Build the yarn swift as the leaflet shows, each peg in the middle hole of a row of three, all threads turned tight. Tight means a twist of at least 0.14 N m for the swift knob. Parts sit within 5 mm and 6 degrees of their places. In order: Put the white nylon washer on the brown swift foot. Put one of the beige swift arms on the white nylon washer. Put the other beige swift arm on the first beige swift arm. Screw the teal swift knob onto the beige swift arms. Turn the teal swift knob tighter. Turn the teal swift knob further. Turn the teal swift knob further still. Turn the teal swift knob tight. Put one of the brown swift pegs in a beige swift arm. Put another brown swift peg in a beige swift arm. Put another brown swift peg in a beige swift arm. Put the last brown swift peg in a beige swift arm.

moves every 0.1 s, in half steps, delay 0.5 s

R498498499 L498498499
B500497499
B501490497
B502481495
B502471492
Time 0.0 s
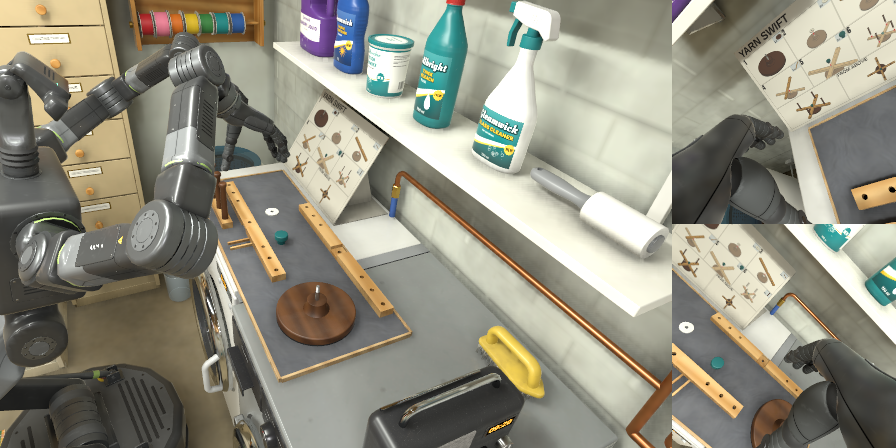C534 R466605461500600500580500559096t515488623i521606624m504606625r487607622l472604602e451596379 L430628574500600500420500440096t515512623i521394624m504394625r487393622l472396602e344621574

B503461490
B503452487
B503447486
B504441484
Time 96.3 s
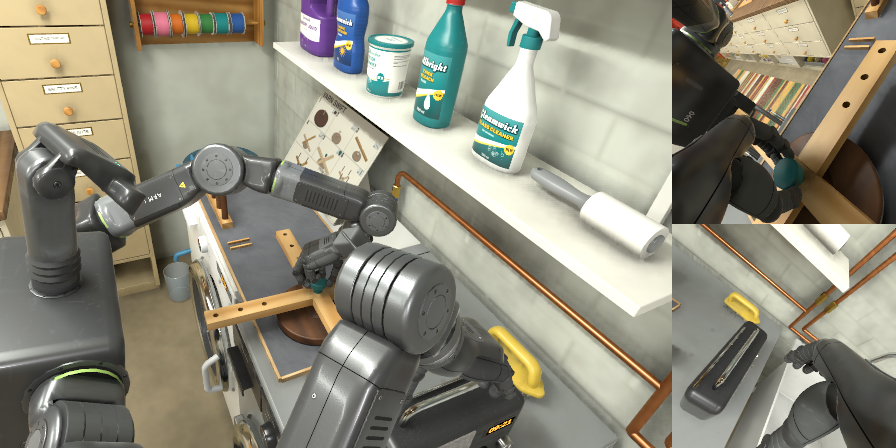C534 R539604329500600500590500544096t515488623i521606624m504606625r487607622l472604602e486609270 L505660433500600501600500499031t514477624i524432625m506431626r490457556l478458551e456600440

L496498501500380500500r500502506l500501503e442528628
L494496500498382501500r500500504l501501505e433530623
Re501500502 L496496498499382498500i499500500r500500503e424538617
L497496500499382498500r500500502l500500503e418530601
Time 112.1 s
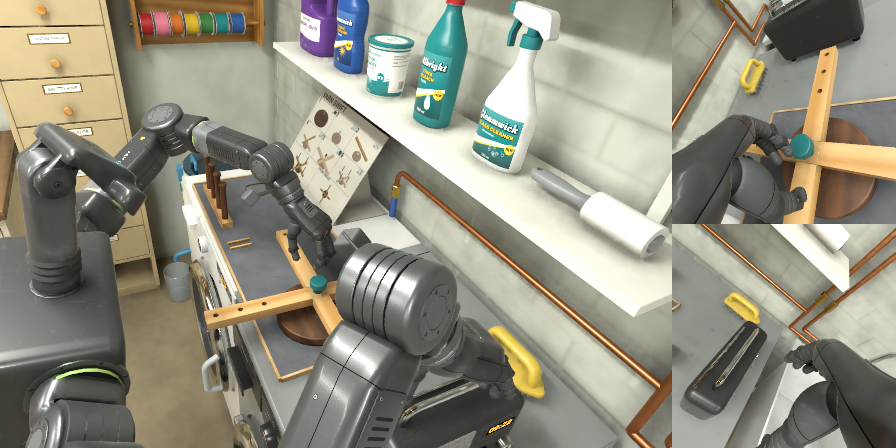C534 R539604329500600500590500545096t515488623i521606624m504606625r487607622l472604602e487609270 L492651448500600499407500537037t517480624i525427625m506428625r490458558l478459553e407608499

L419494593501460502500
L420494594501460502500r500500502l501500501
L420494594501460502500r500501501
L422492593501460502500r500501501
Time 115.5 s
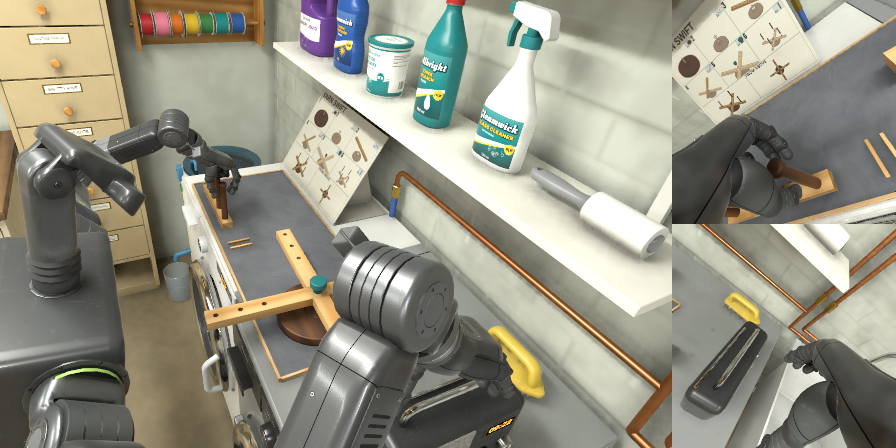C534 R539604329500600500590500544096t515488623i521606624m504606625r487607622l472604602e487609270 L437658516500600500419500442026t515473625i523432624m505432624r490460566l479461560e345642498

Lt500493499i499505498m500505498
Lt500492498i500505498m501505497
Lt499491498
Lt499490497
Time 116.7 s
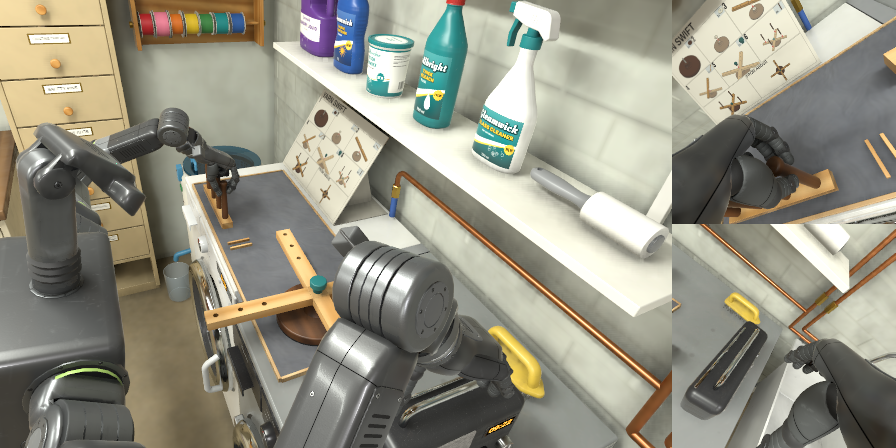C534 R539604329500600500590500544096t515488623i521606624m504606625r487607622l472604602e487609270 L437656516500600500419500442009t516463625i522439622m504440620r490460566l479461560e346640499

L565472408500510500500e560432517
L566472405500510500500e564426513
L564474406500510500500
L564474406500510500500
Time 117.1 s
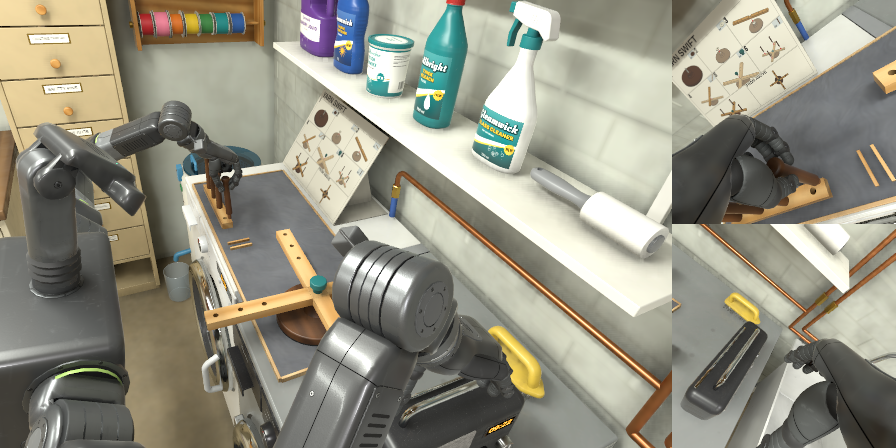C534 R539604329500600500590500544096t515488623i521606624m504606625r487607622l472604602e487609270 L442650508500600500418500443008t516463625i522439622m504440620r490460566l479461560e352634501

L563474408500510500500
L564474406499510498500
L564474406499510498500e589428480
L564474406499510498500e587430474
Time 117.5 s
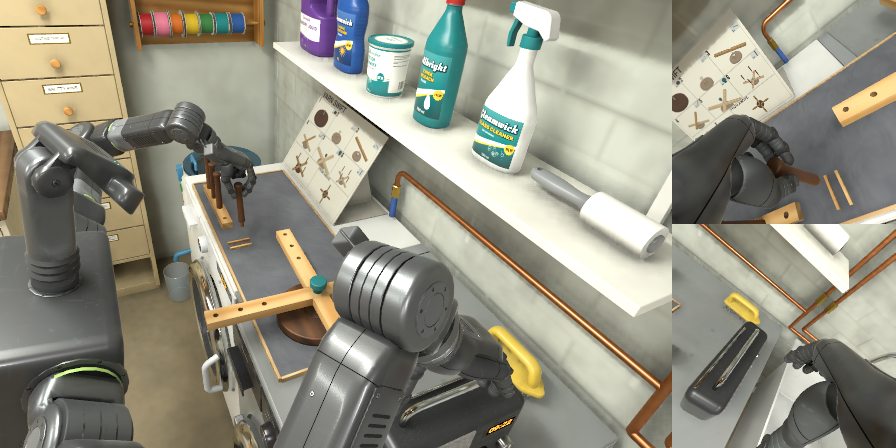C534 R539605329500600500590500544096t515488623i521606624m504606625r487607622l472604602e487609270 L456645488499600501414500449008t516463625i522439622m504440620r490460566l479461560e365620504

L564472409500510500500e589434467
L563474408498510501500e592444462
L564474409500510500500e589448456
L564472406499510498500e588452449
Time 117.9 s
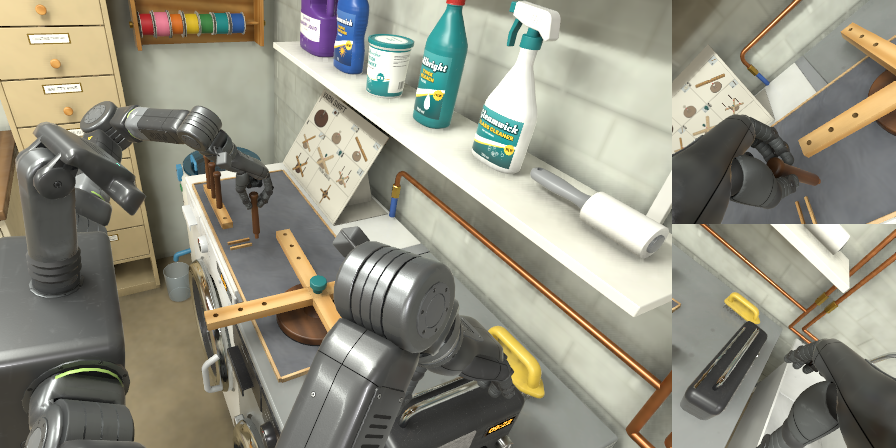C534 R539604329500600500590500544096t515488623i521606624m504606625r487607622l472604602e487609270 L467640472500600501411500455008t516463625i522439622m504440620r490460566l479461560e382607502

L564472406499510498500e586458446
L561474409499510498500e582464442
L561472409499510498500e579468436
L561474409499510498500e578474431
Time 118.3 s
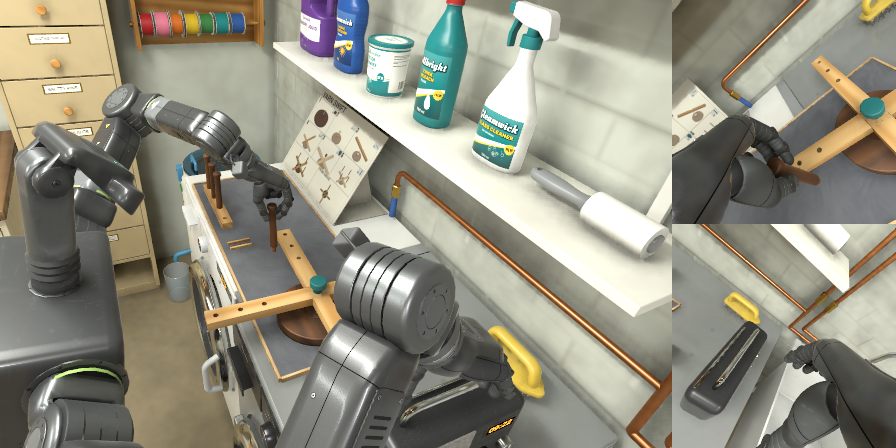C534 R539605329500600500590500544096t515488623i521606624m504606625r487607622l472604602e487609270 L479636454499600501408499460008t516463625i522439622m504440620r490460566l479461560e399595495

L563474408499510498500e576478426
L563472408499510498500
L561472409500510500500
L563472408500510500500
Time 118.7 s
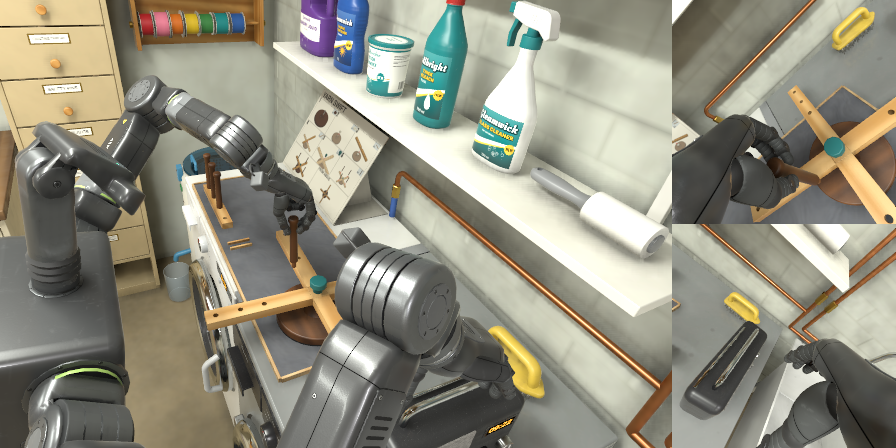C534 R539604329500600500590500544096t515488623i521606624m504606625r487607622l472604602e487609270 L492631436499600500406499467008t516463625i522439622m504440620r490460566l479461560e416587483

L561484409500508497500e562496413
L561498409500508497500e558504412
L550524424499508498500e550512430
L532554451499506498500
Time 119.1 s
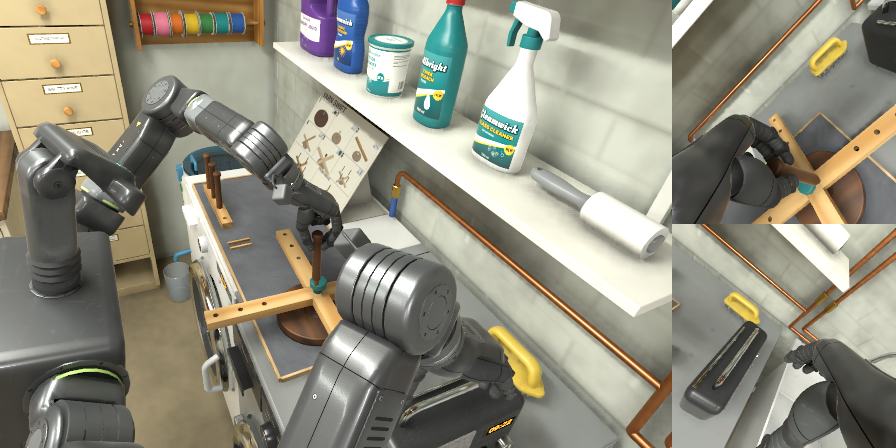C534 R539605329500600500590500544096t515488623i521606624m504606625r487607622l472604602e487609270 L505626418498600500404499473008t516463625i522439622m504440620r490460566l479461560e430584468

L514564480
L502558496
L497536500
L496516501
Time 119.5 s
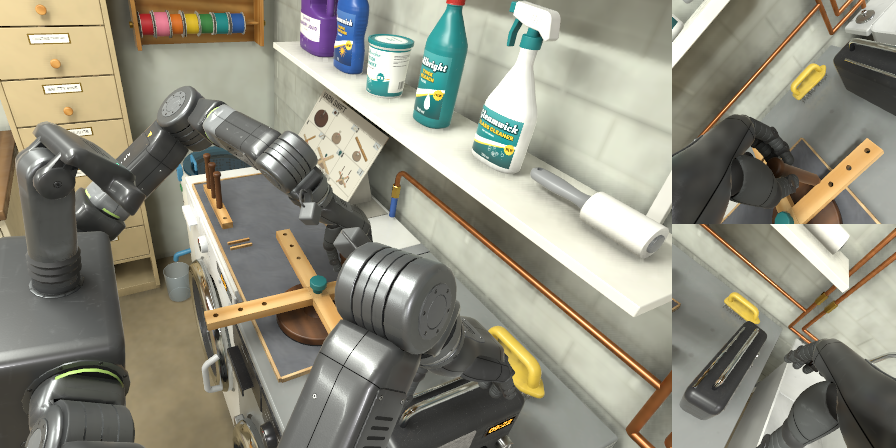C534 R539605329500600500590500544096t515488623i521606624m504606625r487607622l472604602e487609270 L518624399498600501402499479008t516463625i522439622m504440620r490460566l479461560e442585452

hold
hold
hold
hold
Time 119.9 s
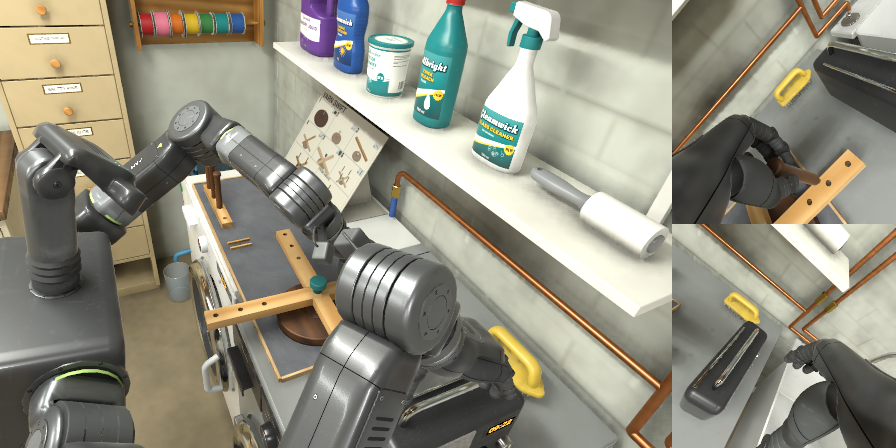C534 R539605329500600500590500544096t515488623i521606624m504606625r487607622l472604602e487609270 L521635395499600500402499481008t516463625i522439622m504440620r490460566l479461560e445588451

hold
hold
L495496504
hold
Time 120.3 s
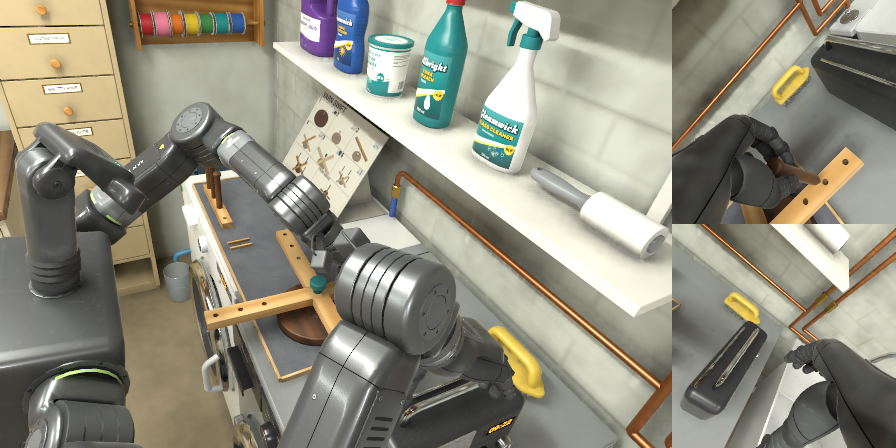C534 R539604329500600500590500544096t515488623i521606624m504606625r487607622l472604602e487609270 L521637395499600500402499481008t516463625i522439622m504440620r490460566l479461560e445589452

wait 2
L497498500
L497500497
L499502496500500503500
L499504496
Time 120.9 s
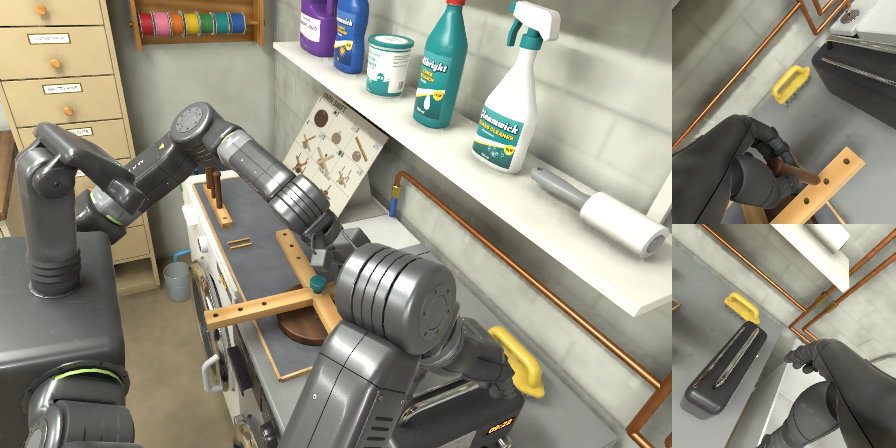C534 R539604329500600500590500544096t515488623i521606624m504606625r487607622l472604602e487609270 L521637395499600500402499481008t516463625i522439622m504440620r490460566l479461560e445588452

L500504494498500504500
L499504493
L498504494500500503500
L497504497
L497506500
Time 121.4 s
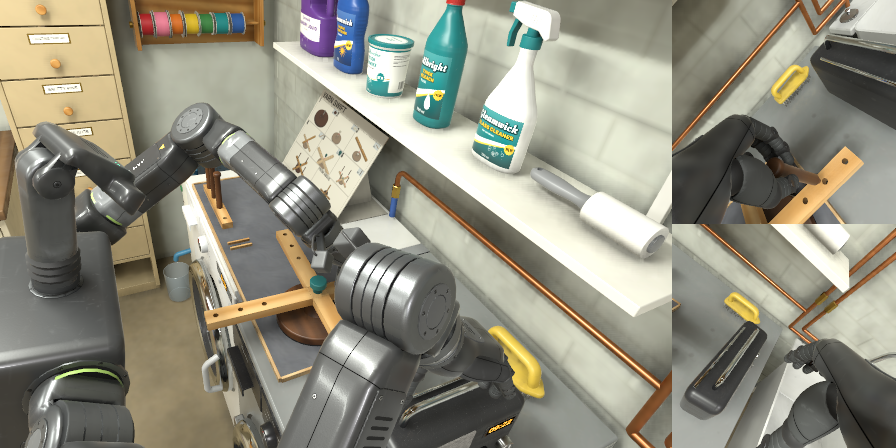C534 R539605329500600500590500544096t515488623i521606624m504606625r487607622l472604602e487609270 L521637394498600500402498481008t516463625i522439622m504440620r490460566l479461560e446589451

L498508501
L497510503
L497510503
L496510501
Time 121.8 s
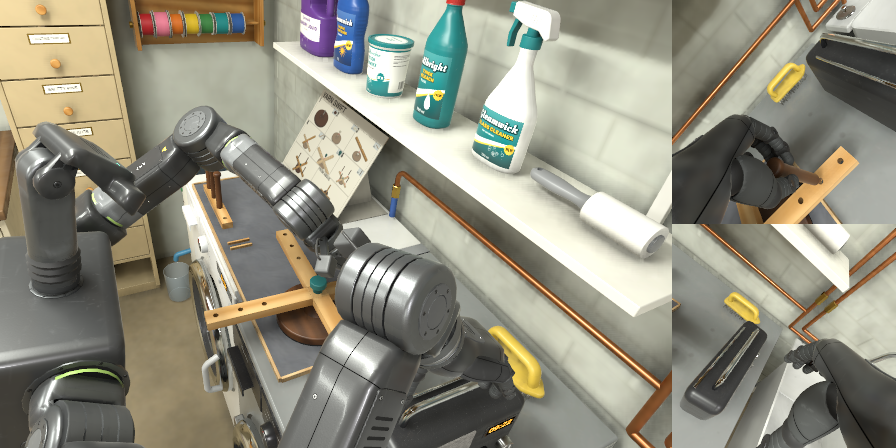C534 R539605329500600500590500544096t515488623i521606624m504606625r487607622l472604602e487609270 L521639393496600500402496481008t516463625i522439622m504440620r490460566l479461560e447590450

L497510500
L497510500
L498510501
L497508500
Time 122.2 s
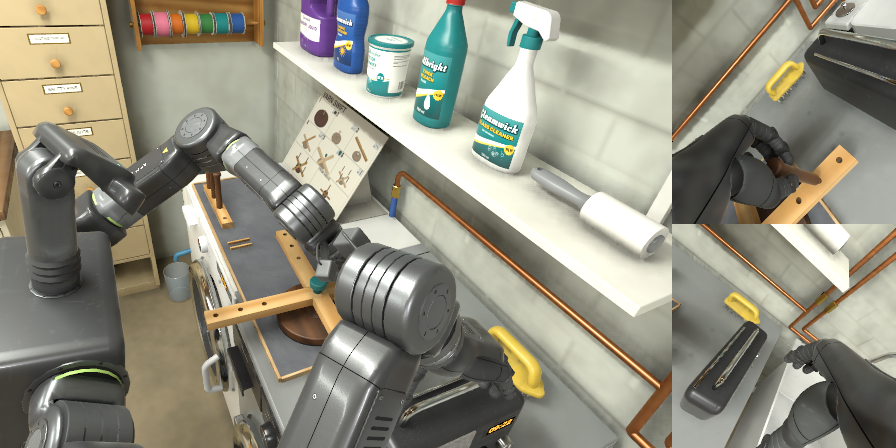C534 R539605329500600500590500544096t515488623i521606624m504606625r487607622l472604602e487609270 L521641393496600500402496481008t516463625i522439622m504440620r490460566l479461560e447591450

L496508501
L496508501
hold
hold
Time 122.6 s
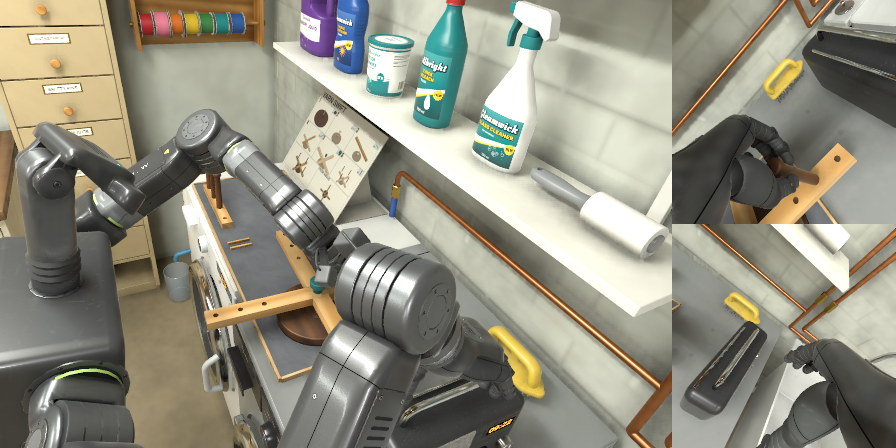C534 R539605329500600500590500544096t515488623i521606624m504606625r487607622l472604602e487609270 L521644393496600500402496481008t516463625i522439622m504440620r490460566l479461560e448592451

hold
Lt499493498i500503499m500504498
Lt500498499i500501499m500501499
L498496501t500501500i500499500m500499500
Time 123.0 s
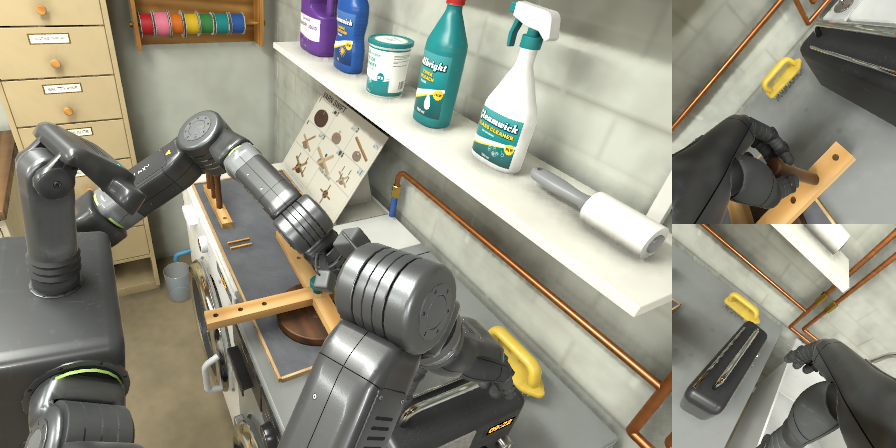C534 R539604329500600500590500544096t515488623i521606624m504606625r487607622l472604602e487609270 L521645393496600500402496481008t516463625i522439622m504440620r490460566l479461560e448592451

L498494501t500501500i500498500
L497490500t500502500i500498501m500498501
L496486501t500502500i500498501m500497501e495490494
L496480501t500507500i500493502m500493502
L496474501t499514500i500489502m501489503
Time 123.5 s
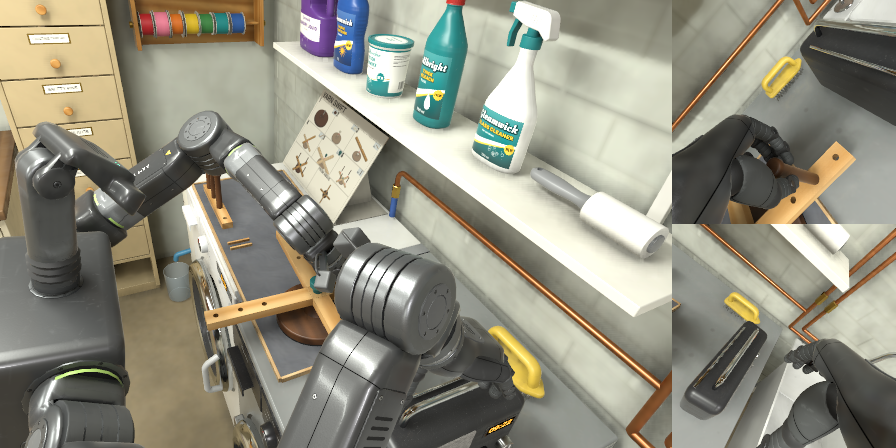C534 R539605329500600500590500544096t515488623i521606624m504606625r487607622l472604602e487609270 L521645393496600500402496481010t516464625i523439621m504440620r490460566l479461560e448592451

L497464500t499512500i501490502m501490504
L497456503m502494503
L491448511i501499501m501499502
L480450526500498500500i500501501
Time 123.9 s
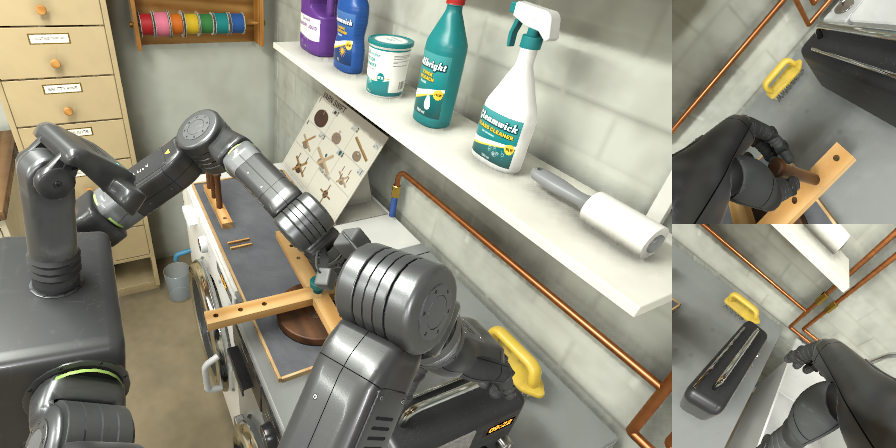C534 R539605329500600500590500544096t515488623i521606624m504606625r487607622l472604602e487609270 L521642393496600500402496481021t516469625i523433623m504434621r490460566l479461560e447591450

L460466554500494500500i500502500e463480543
L442486580500492500500e449482569
L433500599499490498500i500501500e438490587
L430506602499490498500e435500589
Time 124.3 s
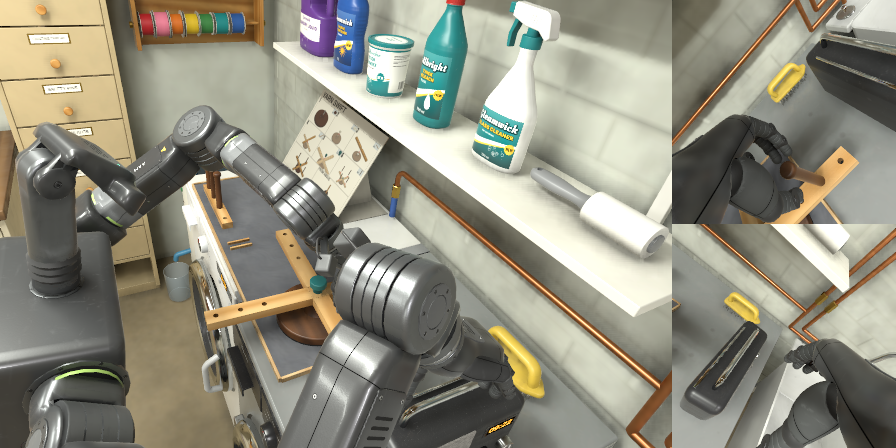C534 R539605329500600500590500544096t515488623i521606624m504606625r487607622l472604602e487609270 L521635394496600500402496481038t515479625i524425625m506426625r490460566l479461560e446589450

L430510602500492500500e432506583
L430512599501492502500e428510579
L430512599501490502500e423512576
L428512600500490500500
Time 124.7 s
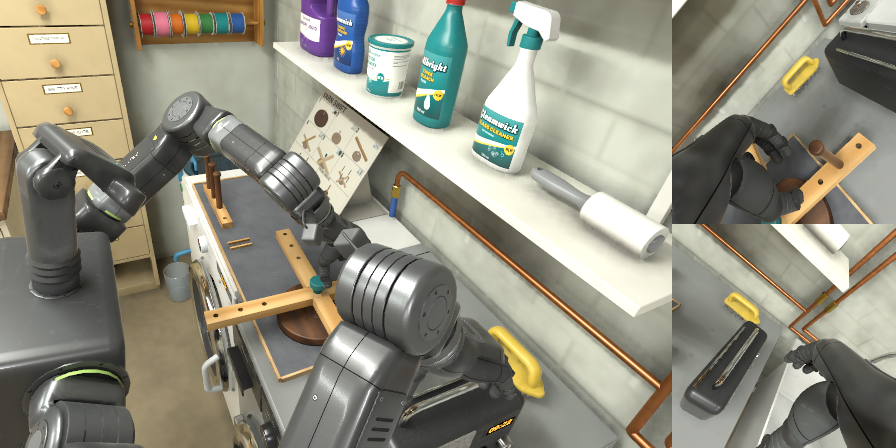C534 R539604329500600500590500544096t515488623i521606624m504606625r487607622l472604602e487609270 L512631407497600499403497476037t515479625i524427625m506427625r490460566l479461560e437585462

L430510599502490499500
L430512602502492499500
L431512600501492502500e410534558
L431512600501492502500e406538551
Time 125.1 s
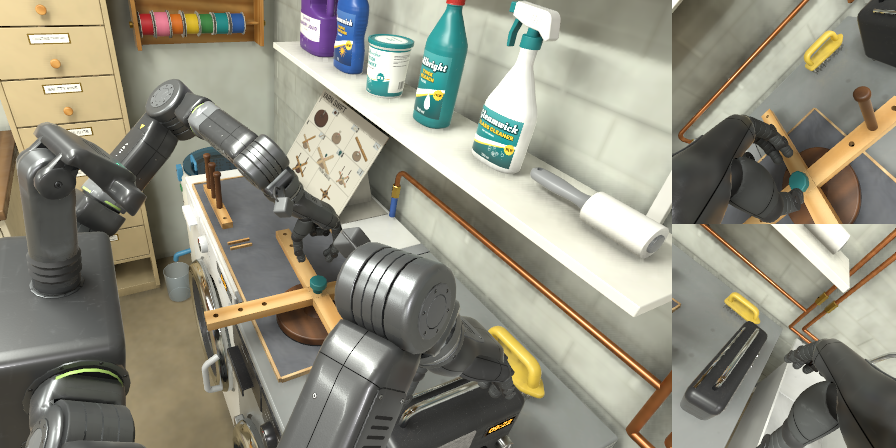C534 R539604329500600500590500544096t515488623i521606624m504606625r487607622l472604602e487609270 L497634429497600499405497469037t515479625i524427625m506427625r490460566l479461560e422587479

L430510599500490500500e405546546
L428510600500490500500e404554542
L430510599500490500500e404554533
L428512600503490500500
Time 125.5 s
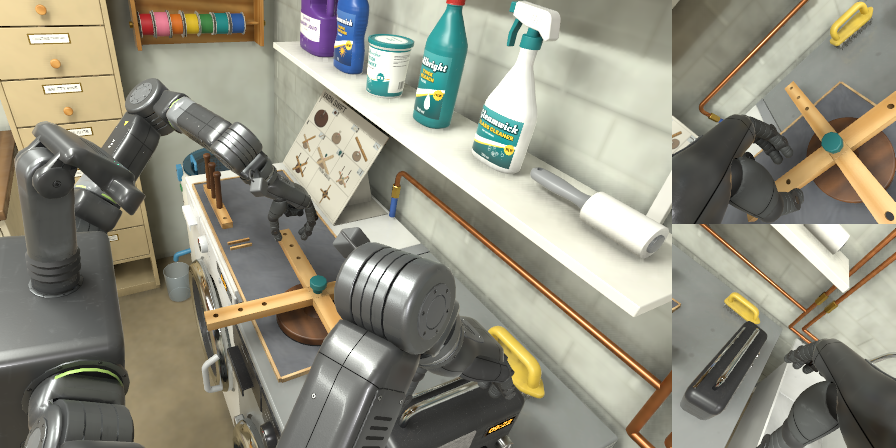C534 R539604329500600500590500544096t515488623i521606624m504606625r487607622l472604602e487609270 L484637449498600499407498464037t515479625i524427625m506427625r490460566l479461560e405594493

L430512599502492499500
L430512599502492499500
L431512598500492500500
L431512600501490502500
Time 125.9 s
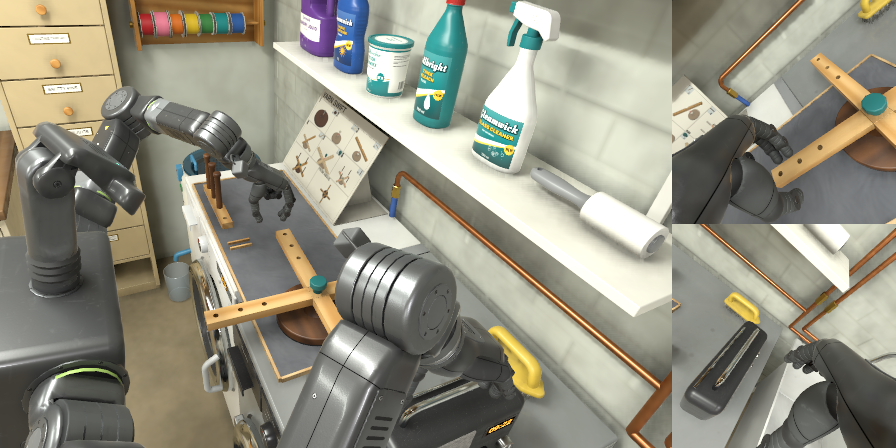C534 R539604329500600500590500544096t515488623i521606624m504606625r487607622l472604602e487609270 L471640468498600499409498458037t515479625i524427625m506427625r490460566l479461560e386603501

L433512599501490502500
L431512600502490499500
L430512599502490499500
L431512598502490499500
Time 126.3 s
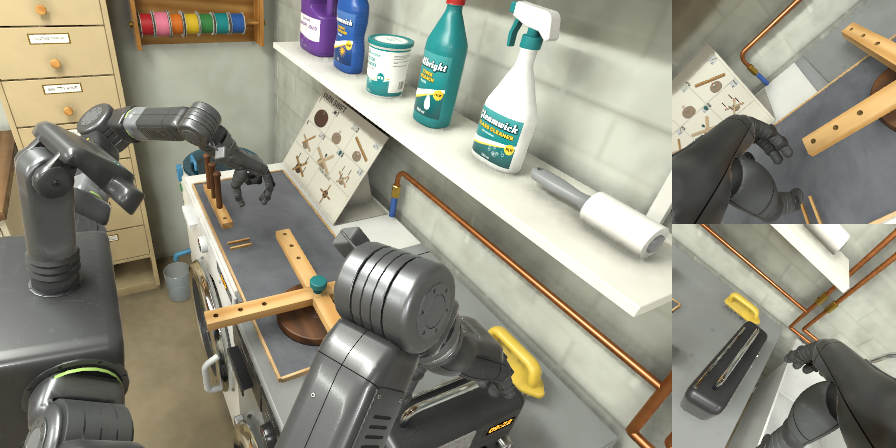C534 R539604329500600500590500544096t515488623i521606624m504606625r487607622l472604602e487609270 L459642485499600499411499454037t515479625i524427625m506427625r490460566l479461560e368617504

L430512599501490502500
L433518596500492500500
L441524584502492499500e466540482
L453532568e474540483
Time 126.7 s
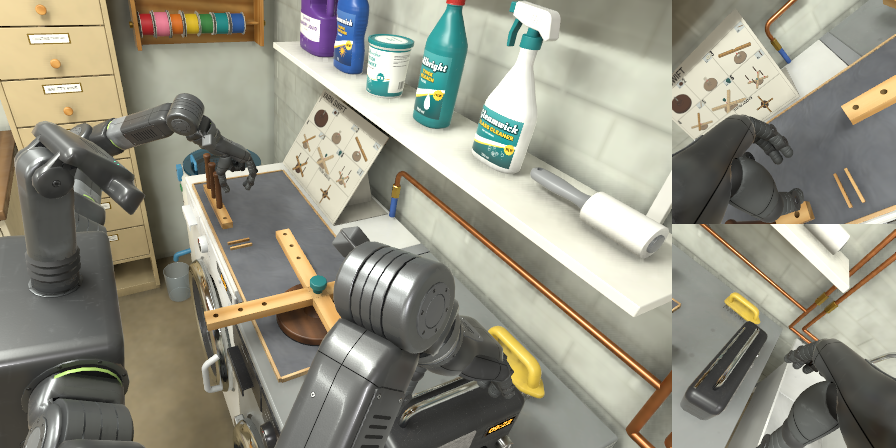C534 R539604329500600500590500544096t515488623i521606624m504606625r487607622l472604602e487609270 L445645507500600500415500447037t515479625i524427625m506427625r490460566l479461560e355630503

L470536542501496502500
L487534522
L495534507
L498532501
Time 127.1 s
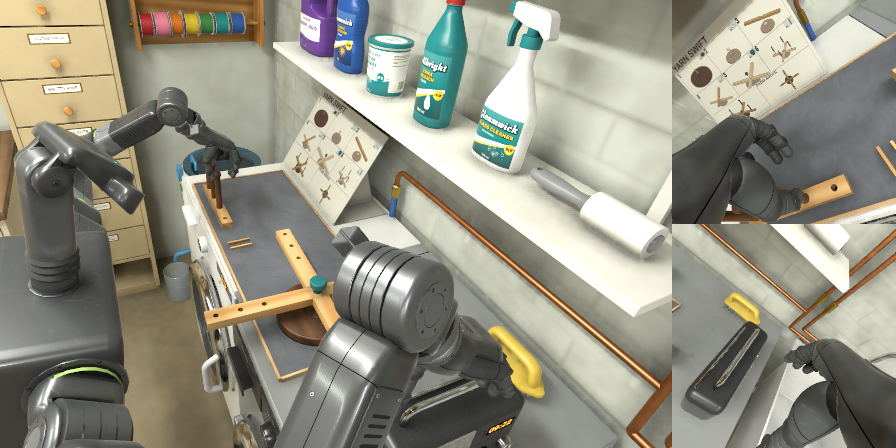C534 R539604329500600500590500544096t515488623i521606624m504606625r487607622l472604602e487609270 L434648523500600500418500443037t515479625i524427625m506427625r490460566l479461560e346639499

L500520497
hold
hold
hold
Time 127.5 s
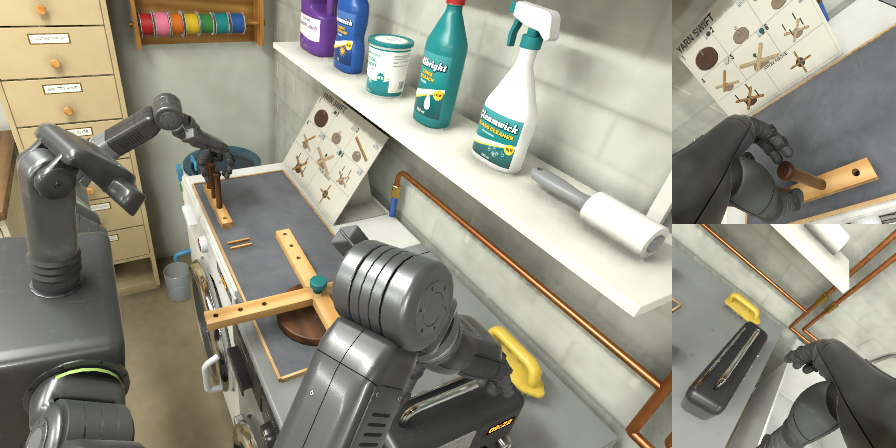C534 R539604329500600500590500544096t515488623i521606624m504606625r487607622l472604602e487609270 L429655530500600500419500442037t515479625i524427625m506427625r490460566l479461560e343643497

hold
hold
L502500499
L503500497
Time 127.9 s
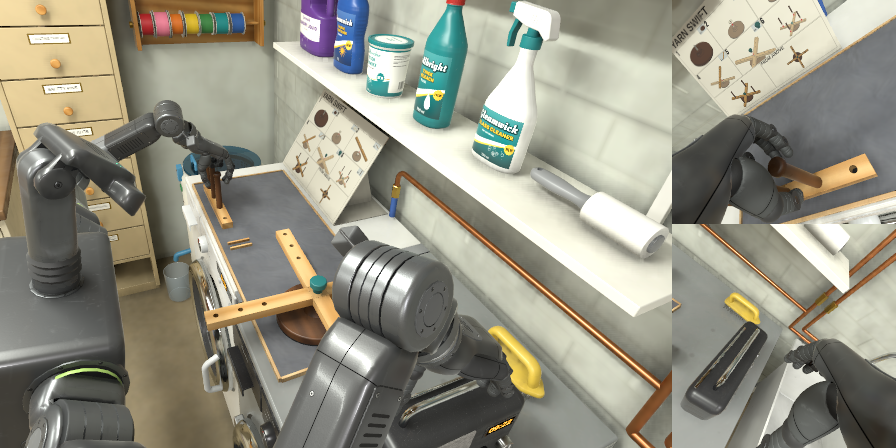C534 R539604329500600500590500544096t515488623i521606624m504606625r487607622l472604602e487609270 L430658529500600500419500442037t515479625i524427625m506427625r490460566l479461560e342644496

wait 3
Lt501493500i498502500m498503500
Lt500493500i499502500
Lt500493500i500505499m499505498
Lt500493500i500505499m500505498
Lt501493499i500505499m500505498
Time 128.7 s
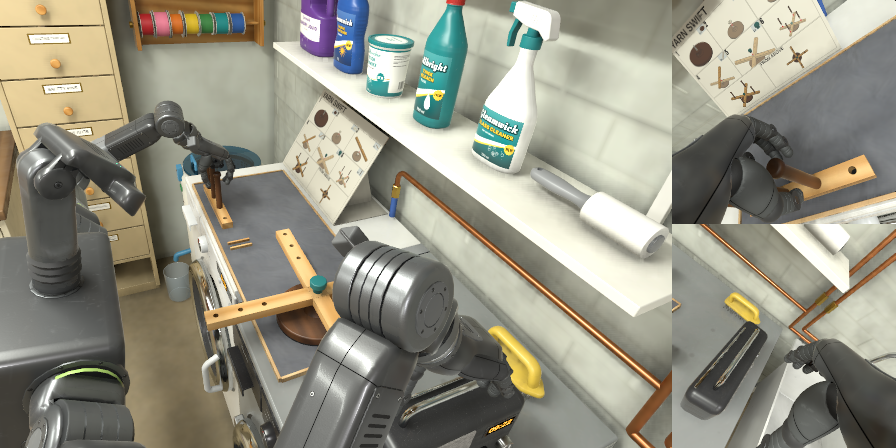C534 R539604329500600500590500544096t515488623i521606624m504606625r487607622l472604602e487609270 L430658529500600500419500442037t515479625i524428625m506427625r490460566l479461560e342644496

Lt501492499i499505499m500505498
Lt501493499i500505499m500505498
Lt501494500i500505499m500505498
Lt501494499i500505498m500505498
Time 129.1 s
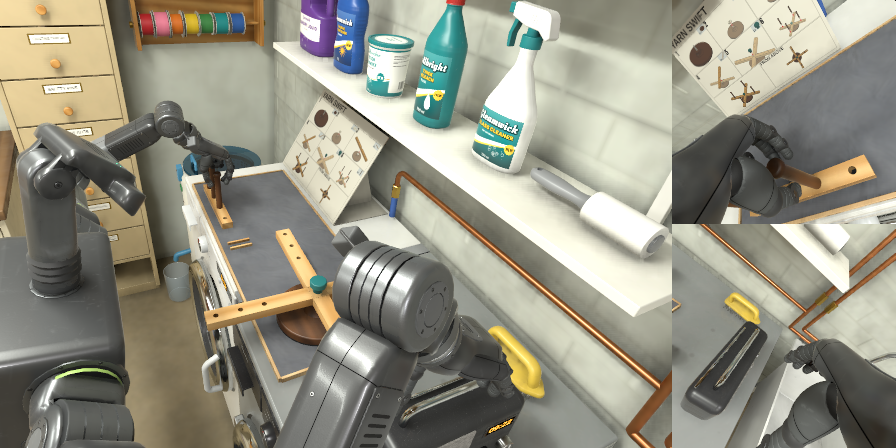C534 R539604329500600500590500544096t515488623i521606624m504606625r487607622l472604602e487609270 L430658529500600500419500442024t515471625i523432625m504432624r490460566l479461560e342644496

Lt500492498i499505498m500505497
Lt500490497
Lt499490497m500505498
hold
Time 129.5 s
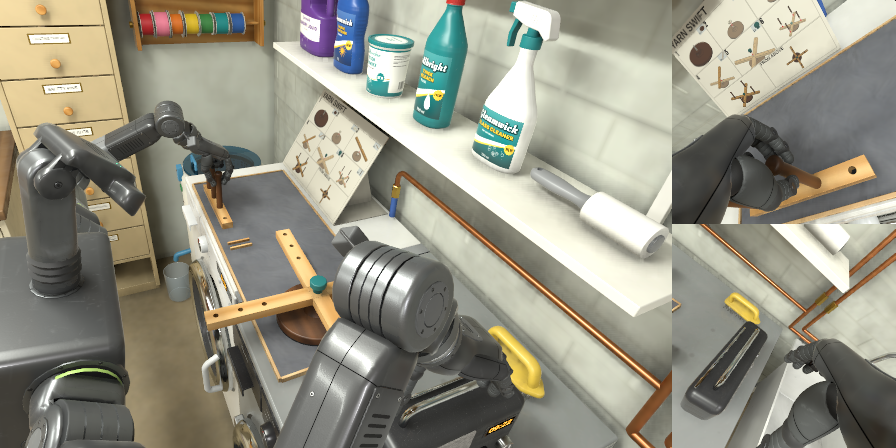C534 R539604329500600500590500544096t515488623i521606624m504606625r487607622l472604602e487609270 L430658529500600500419500442011t517463624i523437624m504438622r490460566l479461560e342644496

L500490500t499490497
L500478497m501504498
L503468492
L507468478500502500500
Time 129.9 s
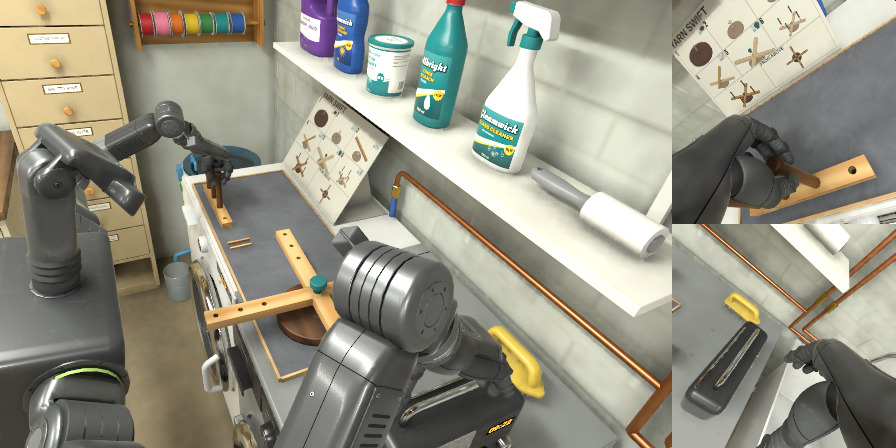C534 R539604329500600500590500544096t515488623i521606624m504606625r487607622l472604602e487609270 L430658529500600500419500442008t517462624i522438623m504440620r490460566l479461560e342644496

L514470456500504500500
L523474432500508500500
L530474410500510500500
L535478395500512500500
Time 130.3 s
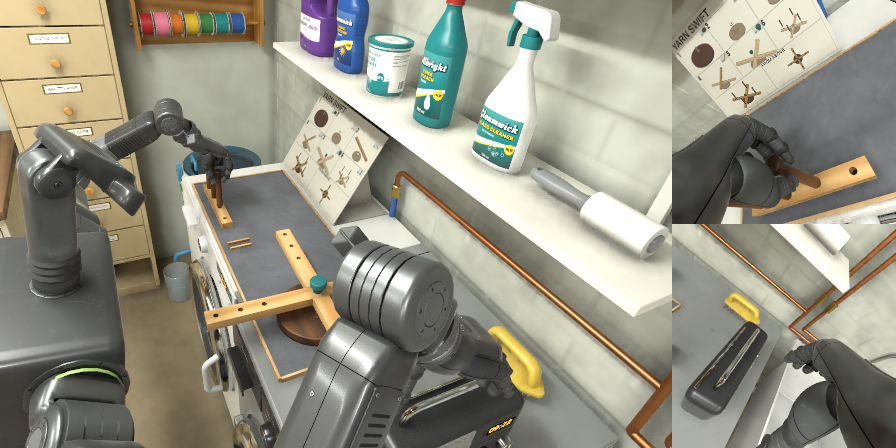C534 R539604329500600500590500544096t515488623i521606624m504606625r487607622l472604602e487609270 L430655529500600500419500441008t516462624i522438623m504440621r490460566l479461560e343643497

L537480388500512500500
L539482386500514500500
L539482386498514501500
L537480385498512501500e544444514
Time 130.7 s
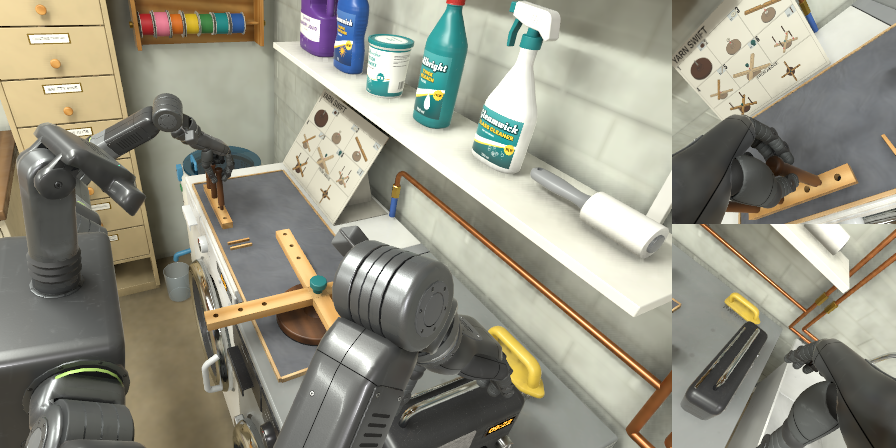C534 R539604329500600500590500544096t515488623i521606624m504606625r487607622l472604602e487609270 L434650517500600500416500445008t516462624i522438623m504440621r490460566l479461560e346640498

L537480385498512501500e549432513
L537480388499512498500e552424508
L537484388498512501500
L537482388498514501500
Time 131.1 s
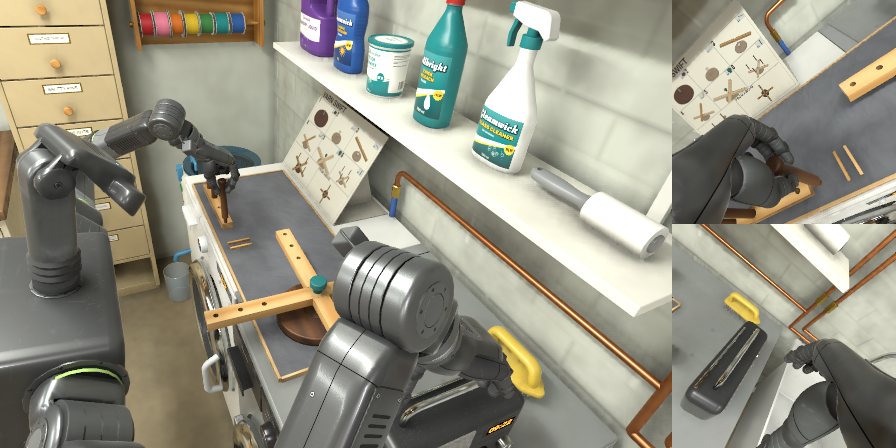C534 R539604329500600500590500544096t515488623i521606624m504606625r487607622l472604602e487609270 L441647495500600501412500453008t516462624i522438623m504440621r490460566l479461560e352634501

L539482386500514500500
L537480385499514498500
L537480388497512500500e587414474
L539480386497512500500e589412462
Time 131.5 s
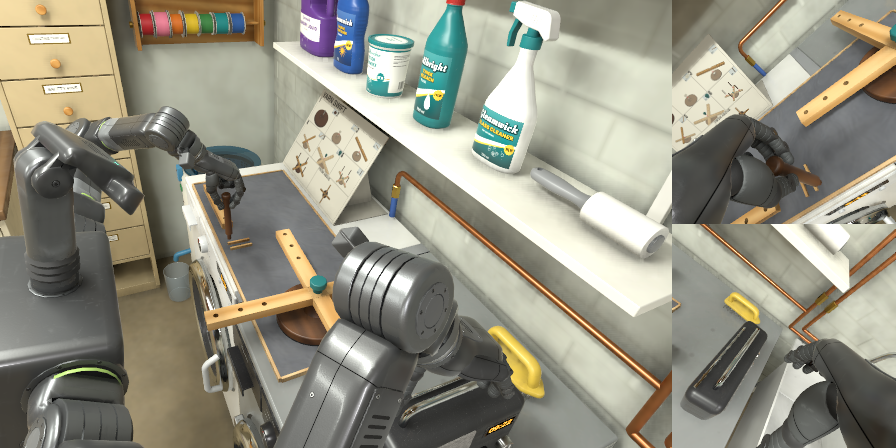C534 R539604329500600500590500544096t515488623i521606624m504606625r487607622l472604602e487609270 L448643473499600501408500460008t516462624i522438623m504440621r490460566l479461560e363619503

L537482388500512500500e591414452
L536482386500514500500e593422445
L534482390499514498500e585432442
L531486399497512500500e578444440
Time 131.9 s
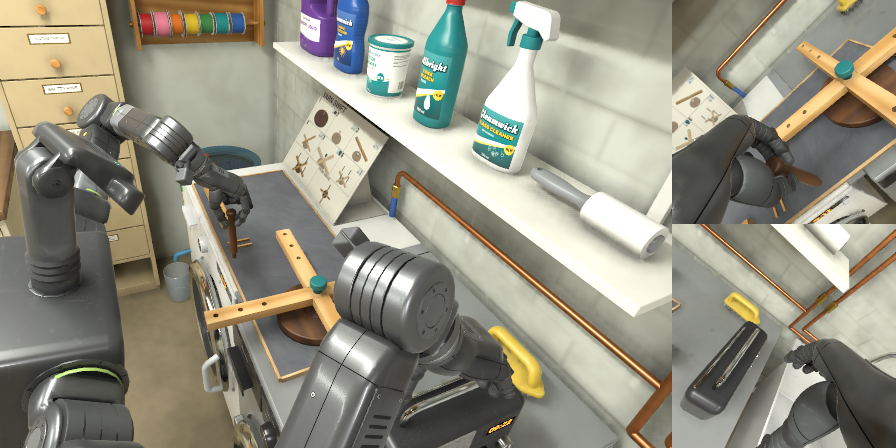C534 R539604329500600500590500544096t515488623i521606624m504606625r487607622l472604602e487609270 L456640451499600501405499468008t516462624i522438623m504440621r490460566l479461560e379603501

L527492418497508500500
L518500444499506498500
L508504469499504498500
hold
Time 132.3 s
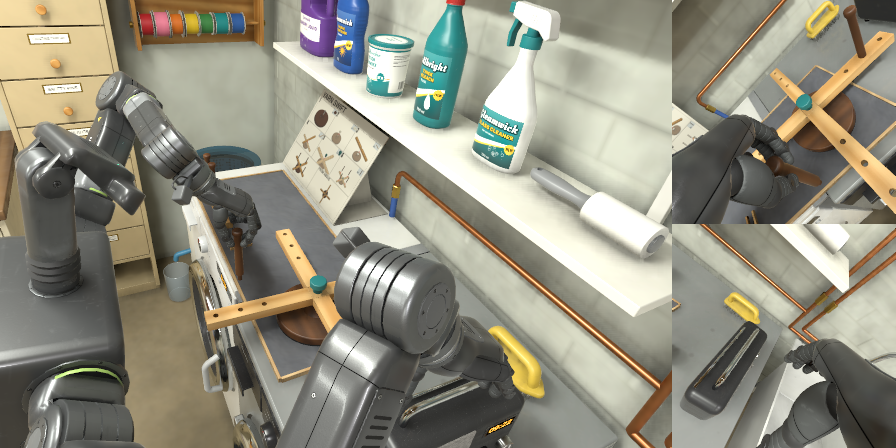C534 R539604329500600500590500544096t515488623i521606624m504606625r487607622l472604602e487609270 L464636426499600501403499477008t516462624i522438623m504440621r490460566l479461560e397587490

hold
hold
hold
hold
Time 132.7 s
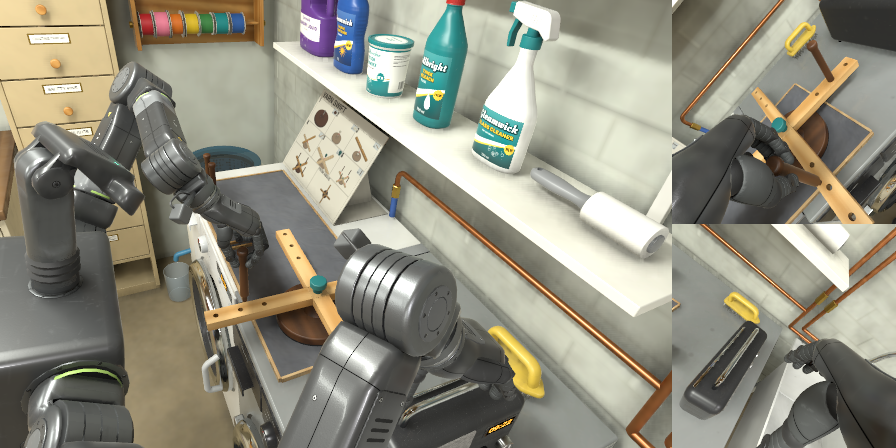C534 R539605329500600500590500544096t515488623i521606624m504606625r487607622l472604602e487609270 L467637416499600501402499481008t516462624i522438623m504440621r490460566l479461560e407581482

hold
hold
L497500503
hold
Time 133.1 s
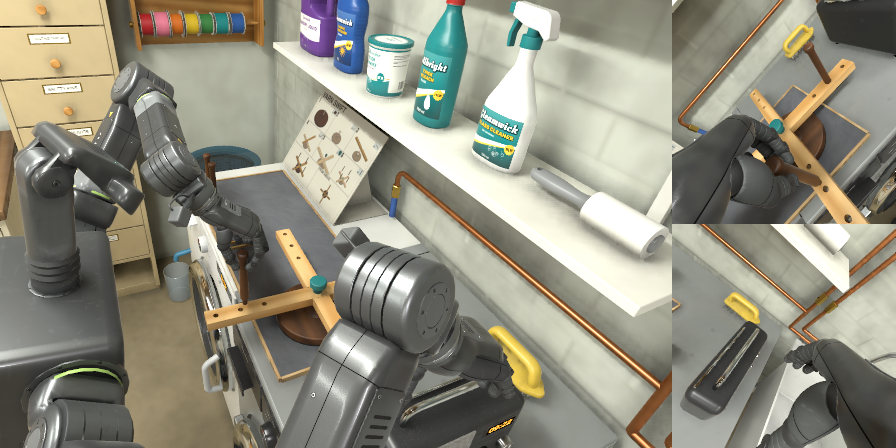C534 R539604329500600500590500544096t515488623i521606624m504606625r487607622l472604602e487609270 L467637416499600500402499481008t516462624i522438623m504440621r490460566l479461560e407581482

L497498503
hold
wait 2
L494500500
L492502499
